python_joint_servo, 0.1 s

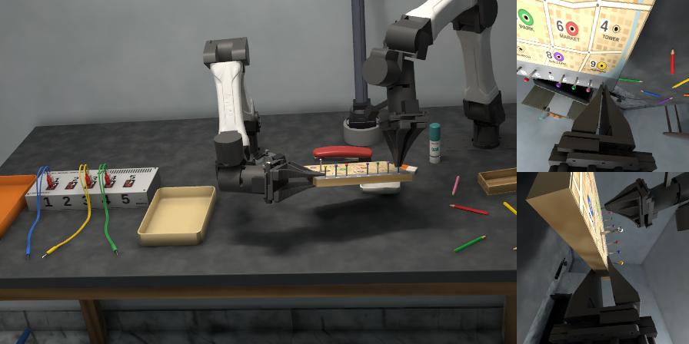R joints 6 32 121 -65 18 75, 451 -84 932, 21 98 1, -30 5 95, 15. L joints 36 14 86 55 109 53, 410 75 943, 51 3 -86, -32 94 -15, 4. Camera 1796 33 1675, -87 -16 -47, -12 99 -11
right.servo_j([0.103, 0.553, 2.110, -1.138, 0.312, 1.309])
right.gripper.move(0.015)
left.servo_j([0.628, 0.248, 1.494, 0.968, 1.907, 0.921])
left.gripper.move(0.004)

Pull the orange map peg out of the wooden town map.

right.servo_j([0.103, 0.545, 2.111, -1.144, 0.307, 1.316])
right.gripper.move(0.005)
left.servo_j([0.640, 0.249, 1.420, 1.056, 1.921, 0.944])
left.gripper.move(0.002)
